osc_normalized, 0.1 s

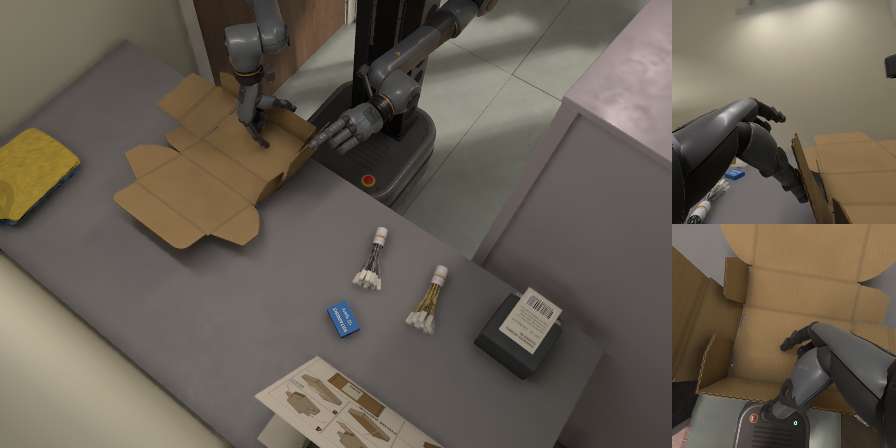R 445 15 41, -39 47 -79, 82 -23 -53, 63, tips 17 -9 122, 28 95 126, 6 44 75, -13 40 67. L 477 178 144, 77 -41 -48, -62 -31 -73, 71, tips 17 12 121, 29 -105 124, 6 -44 75, -13 -40 67. Base. Camera 1023 600 1146, -37 -26 -89, -59 81 1

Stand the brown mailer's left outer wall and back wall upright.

[0.000, 0.000, 0.000, 0.000, 0.000, 0.000, -0.32, 0.000, 0.000, 0.000, 0.000, 0.000, 0.000, 0.000, 0.000, 0.000, 0.000, 0.000, 0.000, 0.022, -0.008, -0.018, -0.017, 0.102, 0.017, -0.46, 0.000, 0.015, -0.005, 0.000, 0.000, 0.000, 0.000, 0.000, 0.000, 0.000, 0.000, 0.000, 0.000, 0.000, 0.000]
